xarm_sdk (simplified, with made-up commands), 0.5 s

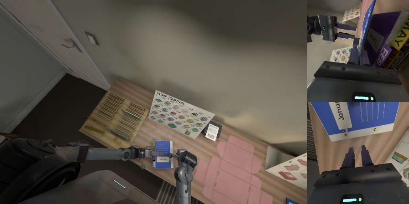R 244 -156 100, -2 3 -100, 88 47 0, 24. L 204 -44 83, 46 -88 -9, -4 8 -100, 8. Base. Head 29 68. Camera 210 27 981, 33 18 -93, 48 -88 0
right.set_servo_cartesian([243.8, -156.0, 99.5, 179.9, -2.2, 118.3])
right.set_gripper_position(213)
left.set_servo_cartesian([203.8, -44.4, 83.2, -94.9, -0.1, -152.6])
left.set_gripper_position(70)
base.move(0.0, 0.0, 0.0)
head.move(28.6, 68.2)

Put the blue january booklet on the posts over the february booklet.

right.set_servo_cartesian([243.8, -155.9, 99.5, 179.8, -2.2, 118.3])
left.set_servo_cartesian([204.5, -45.5, 74.4, -101.1, 0.2, -152.6])
left.set_gripper_position(45)
base.move(0.0, -0.2, 0.0)
